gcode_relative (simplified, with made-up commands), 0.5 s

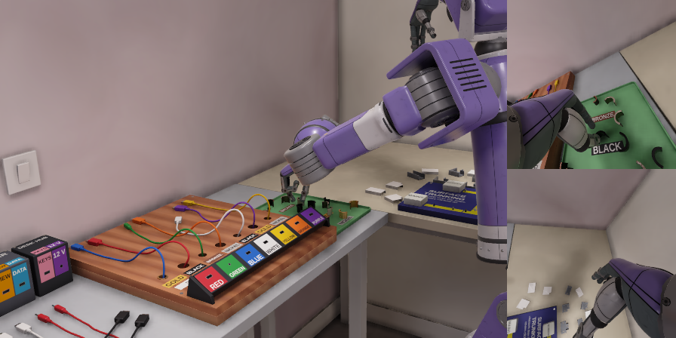R 562 -368 437, -44 18 -88, 83 -29 -47, 96, tips 15 -12 123, 21 106 124, 4 106 125, -13 107 122. L 564 137 47, -5 -3 -100, -78 -62 6, 4, tips 15 -33 124, 16 -61 126, 6 -44 74, -10 -40 66. Base. Camera -763 1141 645, 80 -52 -29, -55 -83 -5

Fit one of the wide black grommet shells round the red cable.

T2 G91 G1 X2.0 Y0.2 Z-18.0 A-0.1 B-0.7 C0.0 S4.7
